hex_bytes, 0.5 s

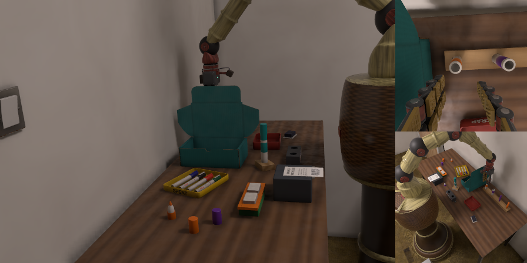R 42 373 1680, 0 100 0, 29 0 96, 50. Base. Camera 531, -2 26 97, 100 7 0

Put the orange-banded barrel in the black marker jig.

8C977A8DF8008008009E5800800800
